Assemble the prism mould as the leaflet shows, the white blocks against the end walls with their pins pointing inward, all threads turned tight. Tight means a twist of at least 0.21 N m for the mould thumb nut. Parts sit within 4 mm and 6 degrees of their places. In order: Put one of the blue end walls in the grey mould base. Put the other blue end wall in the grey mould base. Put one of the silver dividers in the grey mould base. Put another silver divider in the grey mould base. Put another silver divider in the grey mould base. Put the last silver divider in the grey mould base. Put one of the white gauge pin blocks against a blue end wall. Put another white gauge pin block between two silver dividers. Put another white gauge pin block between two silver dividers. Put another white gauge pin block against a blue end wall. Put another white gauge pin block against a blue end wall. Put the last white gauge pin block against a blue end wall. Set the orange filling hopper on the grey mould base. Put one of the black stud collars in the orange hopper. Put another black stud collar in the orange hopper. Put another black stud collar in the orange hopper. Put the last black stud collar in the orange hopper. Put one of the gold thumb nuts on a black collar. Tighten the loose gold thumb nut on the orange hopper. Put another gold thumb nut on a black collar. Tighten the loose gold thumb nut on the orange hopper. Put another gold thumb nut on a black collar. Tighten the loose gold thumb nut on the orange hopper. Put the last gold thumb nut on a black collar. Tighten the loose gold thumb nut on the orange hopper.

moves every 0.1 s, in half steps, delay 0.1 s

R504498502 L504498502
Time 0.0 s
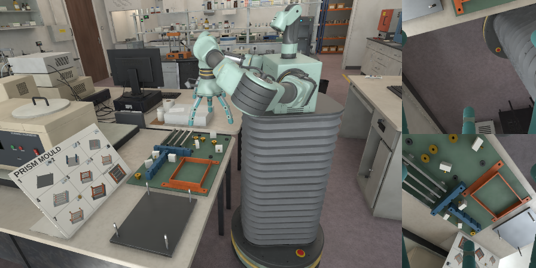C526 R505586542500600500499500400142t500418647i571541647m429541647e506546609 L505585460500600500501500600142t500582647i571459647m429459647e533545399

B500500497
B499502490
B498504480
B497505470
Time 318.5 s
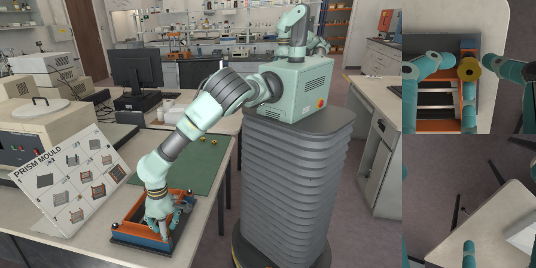C526 R610579599500600500401500512142t500418647i571541647m429541647e669550621 L464648386500600500532500405036t500526646i523487646m477487646e514540389

L503500499500356500500
L501500498500374500500
L501498498500398500500e489492508
L501498498499438502500
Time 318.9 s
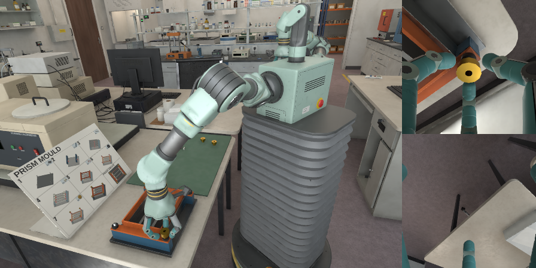C526 R610579599500600500401500512142t500418647i571541647m429541647e669550621 L464648386501600500593499462036t500526646i523487646m477487646e511538391

L503498499500470500500
hold
Lt500500501i500500501
hold
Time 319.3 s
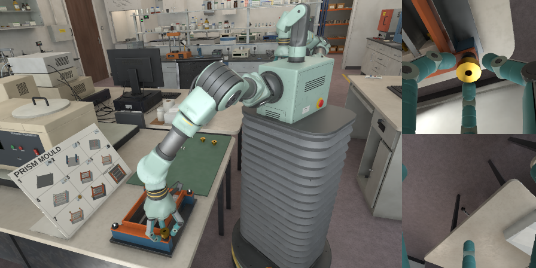C526 R610579599500600500401500512142t500418647i571541647m429541647e669550621 L464649386500600500599499489036t500526646i523487646m477487646e510537392

Lt500497500i497501500m503502500
L502496501499496502500t500495500i496502500m504502500
L502498501499494502500t500495500i495502500m504502500
L503496499500498500500t500495500i496502500m504502500
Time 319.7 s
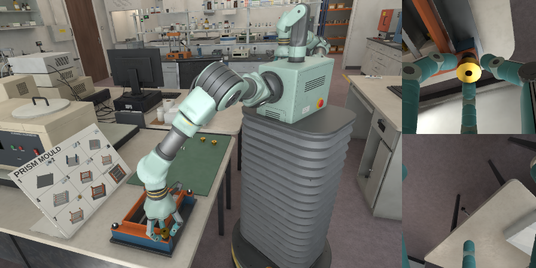C526 R610579599500600500401500512142t500418647i571541647m429541647e669550621 L464649386500600500600500490030t500523647i521488646m480488647e510537392

L503498499502504501500t500495500i496502500m504502500
L503498499502510501500t500499499i499501499m501501499
L503498499500518500500t500489495i486508493m514508493
L502498501500544500500t500480489i475515484m525515484
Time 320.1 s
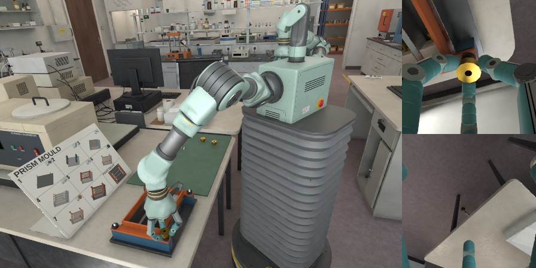C526 R610579599500600500401500512142t500418647i571541647m429541647e669550621 L464649386500600500599500488026t500521647i518489647m481489647e511537392

L502496501500574500500t500473485i468519476m533518476
L502496501500606500500t500479488i474516482m527514482e514512489
L502496501499628502500t500480489i475516483m527512483
L502496501499640502500t500478487i473518480m530514480
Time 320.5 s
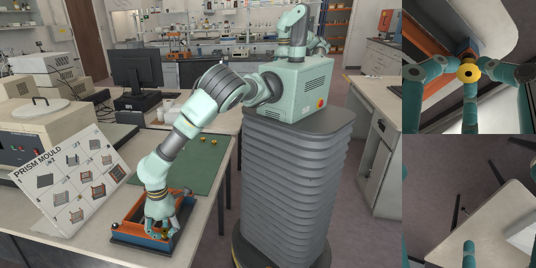C526 R610579599500600500401500512142t500418647i571541647m429541647e669550621 L464649386500600500583500444022t500518646i516489646m482492646e512538391

L502496501500644500500t500475485i470520476m533515476
L502496501500646500500t500472482i467521472m536517472e512514490
L504496502500646500500t500472483
L504496502500648500500
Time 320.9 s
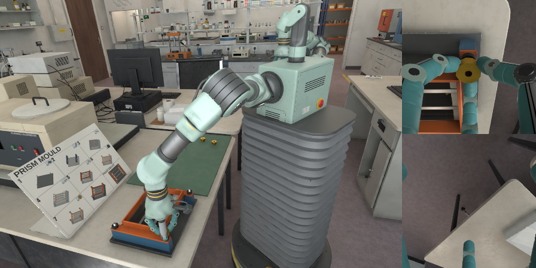C526 R610579599500600500401500512142t500418647i571541647m429541647e669550621 L464649386500600500511500401021t500518645i516490646m483492645e514540389

L504496500500648500500i467522472e511512492
L504496500500648500500
L506496501500646500500
L506496501500646500500
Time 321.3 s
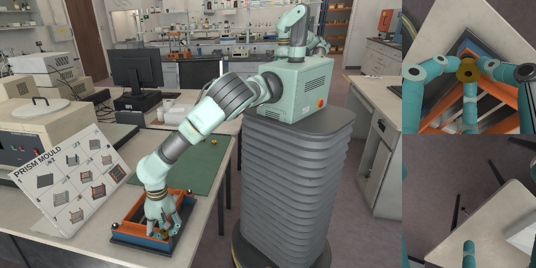C526 R610579599500600500401500512142t500418647i571541647m429541647e669550621 L464649386500600500430500429021t500518645i516490646m483492645e516542388

L504496500500646500500m536515473e512504495
L505496498500646500500
L505496498500646500500
L505496498500646500500e506504496
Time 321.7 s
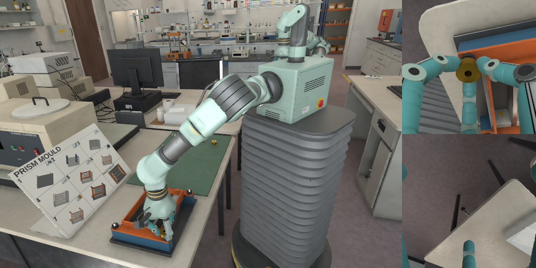C526 R610579599500600500401500512142t500418647i571541647m429541647e669550621 L464649386500600500400500509021t500518645i517490646m484491645e517544387

L505496498500646500500
L504496497500646500500
L504496497500648500500e506506496
L504496497500648500500
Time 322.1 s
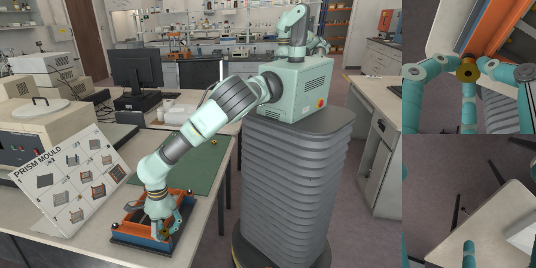C526 R610579599500600500401500512142t500418647i571541647m429541647e669550621 L464649387500600500443500582021t500518645i517490646m484491645e517544387

L504496497500646500500
L502496496500646500500
L502496496500644500500e504504497
L501496498500626500500
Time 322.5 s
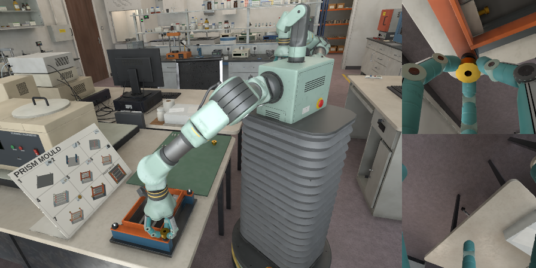C526 R610579599500600500401500512142t500418647i571541647m429541647e669550621 L464649386500600500528500596021t500518645i517491646m484491645e518545386

L501496498500602500500
L501496498500564500500
hold
hold
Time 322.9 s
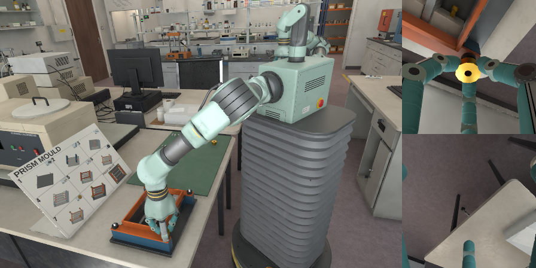C526 R610579599500600500401500512142t500418647i571541647m429541647e669550621 L464649386500600500575500566021t500518645i517491646m484491645e518545386

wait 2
L501494498t500485493i481512489m520508489
L501492498t500499500i499500500m501500500
L501492498499496502500t500501500i501499500m499499500
L503492499500488500500t500502500i502499500m498499500
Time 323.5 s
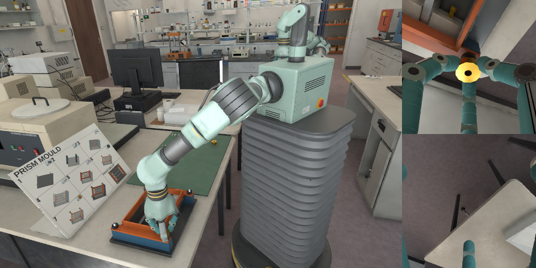C526 R610579599500600500401500512142t500418647i571541647m429541647e669550621 L464649386500600500576500565023t500519646i518490646m483491646e518545386

L502494501500462500500t500503499i502499499m498498499
L502494501502430501500i502498500m497498500e503500499
L502494501500394500500t500502499i502499500
L503494499500372500500e503500499
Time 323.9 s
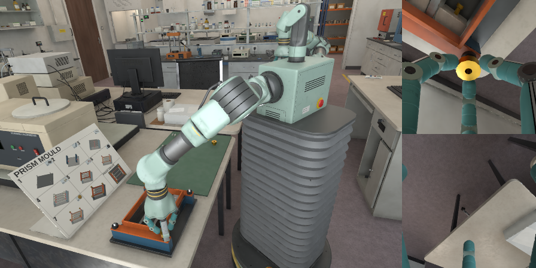C526 R610579599500600500401500512142t500418647i571541647m429541647e669550621 L464648386500600500562500579029t500523646i520489646m481489646e518545386

L503494499500358500500t500502500i501499500m498499500
L503496499500354500500t500502501i501499500
L503498499500352500500t500502501i501499500m498499500e499496502
L502498501500354500500
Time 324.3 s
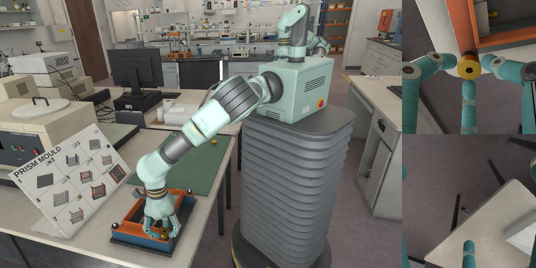C526 R610579599500600500401500512142t500418647i571541647m429541647e669550621 L464648386500600500486500599034t500525646i522488646m478488646e518544386

L502498501500354500500
L504498502500354500500e499496502
L504498502500352500500
L503498499500352500500
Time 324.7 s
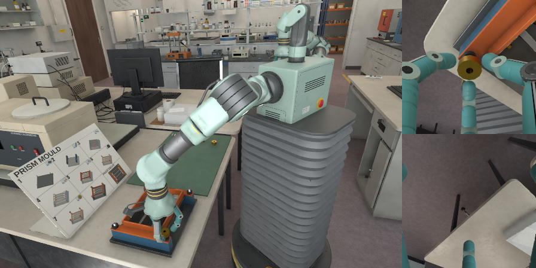C526 R610579599500600500401500512142t500418647i571541647m429541647e669550621 L464648386500600500415500552036t500526646i522487646m477487646e518543387

L503496499500352500500e496494503
L500498500500354500500
L502498501500354500500
L503498499500352500500e491496504
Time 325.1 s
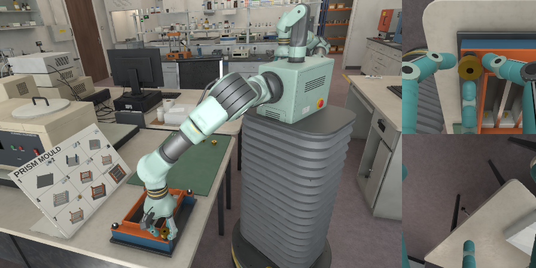C526 R610579599500600500401500512142t500418647i571541647m429541647e669550621 L464648386500600500406500466036t500526646i522487646m477487646e517543387

L503498499500352500500
L503498499500352500500
L503496499500354500500e490490506
L500496500500354500500
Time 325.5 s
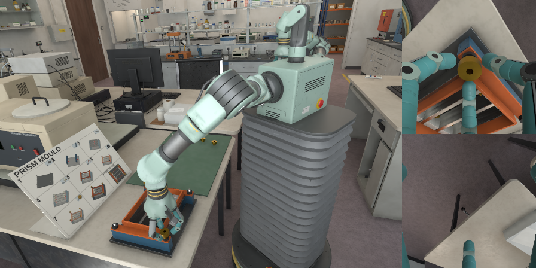C526 R610579599500600500401500512142t500418647i571541647m429541647e669550621 L464648386500600500467500406036t500526646i522487646m477487646e516541388

L500498500500354500500
L500500500500352500500e486492509
L503500499500352500500
L503500499500356500500
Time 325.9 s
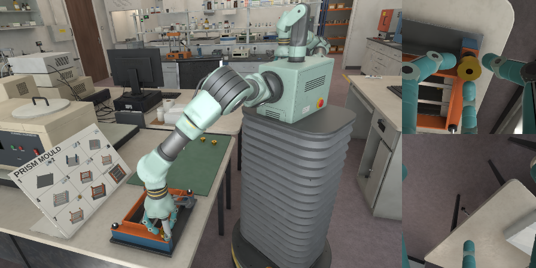C526 R610579599500600500401500512142t500418647i571541647m429541647e669550621 L464648386500600500552500414036t500526646i522487646m477487646e513539390

L503500499500374500500
L502500501500398500500e489494508
L501500498502436501500
L503498499
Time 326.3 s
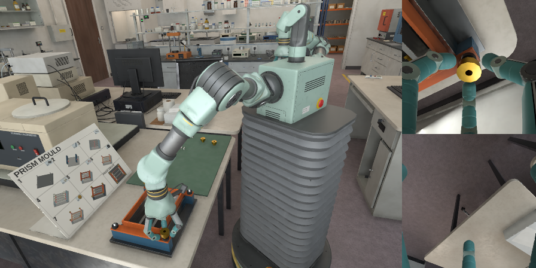C526 R610579599500600500401500512142t500418647i571541647m429541647e669550621 L464649386500600500597500476036t500526646i522487646m477487646e511537392

hold
hold
hold
L502498501500496500500t500496500i497501500m503501500
L503498499500494500500i497502500m508505500
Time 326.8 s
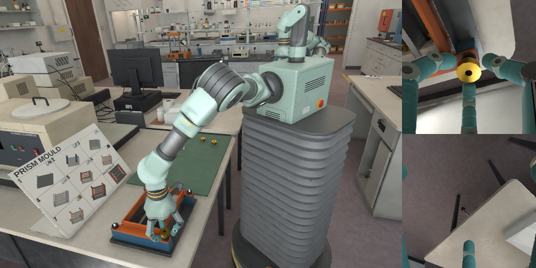C526 R610579599500600500401500512142t500418647i571541647m429541647e669550621 L464649386500600500599500489036t500526646i522487646m477487646e511538391

L503498499500498500500t500495500i497502500
L503496499500504500500t500496500i497502500m503502500
L503498499500510500500t500496500i497502500m498499500
L502498501500518500500t500501500i497502501
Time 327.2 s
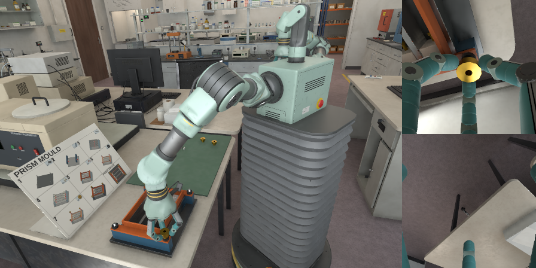C526 R610579599500600500401500512142t500418647i571541647m429541647e669550621 L464649386500600500600500490027t500521647i519489646m482489647e511538392

L502498501499542502500t500499500i499500500m503501499
L502498501499570502500t500487494i485509492m518510491
L503498499500600500500t500477488i474515482m529517482
L503498499500620500500t500477487i474516481m529516481e513514489
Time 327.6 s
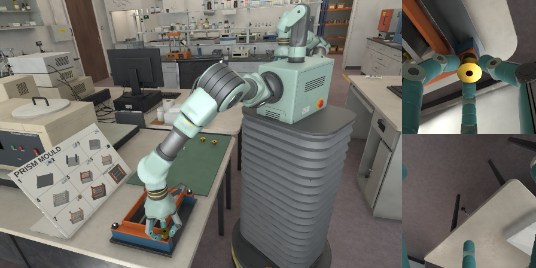C526 R610579599500600500401500512142t500418647i571541647m429541647e669550621 L464649386500600500595500469024t500520647i517489646m482490646e511538391

L503496499500632500500i476516483
L503496499499638502500i476517482m528516481
L503496499499638502500t500477487i475518481m529517480e512514490
L503496499500638500500t500476487i474518481
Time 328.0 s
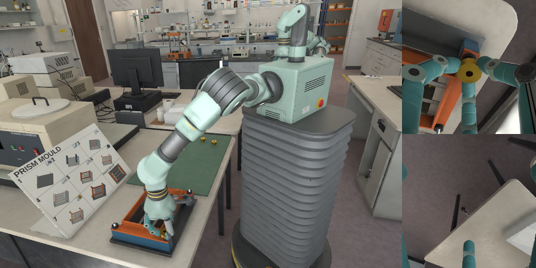C526 R610579599500600500401500512142t500418647i571541647m429541647e669550621 L464649386500600500548500412022t500519646i515490645m484490646e513540389

L502496501500638500500t500475486i473519479m530519478
L503496499500640500500
L502496501500640500500e510510494
L503496499500640500500
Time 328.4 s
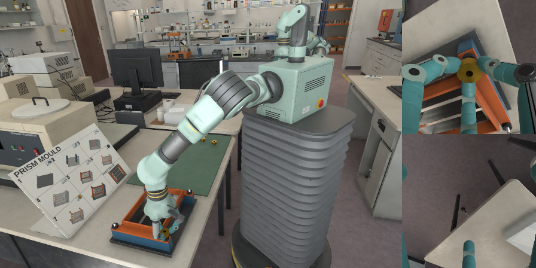C526 R610579599500600500401500512142t500418647i571541647m429541647e669550621 L464649386500600500467500406021t500519646i515490645m484490646e515542388

L503496499499638502500t500474484i472520477m531519476
L503496499499638502500t500472483i470521476m532520474
L503496499499638502500e507506495
L503496499500638500500
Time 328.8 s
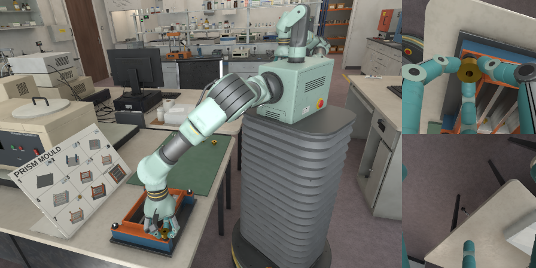C526 R610579599500600500401500512142t500418647i571541647m429541647e669550621 L464649386500600500408500461021t500519646i515490645m484490646e517543387

L503496499500638500500
L503496499500640500500e504506497
L504496502500640500500
L504496502500636500500
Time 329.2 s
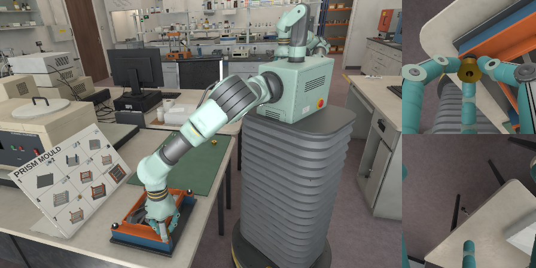C526 R610579599500600500401500512142t500418647i571541647m429541647e669550621 L464649386500600500409500542021t500519646i515490645m484490646e517544387

L504496500500620500500i472522476
L504496500500600500500t500470481i470523473m535521471e504504497
L504496500500578500500
L504496500500562500500
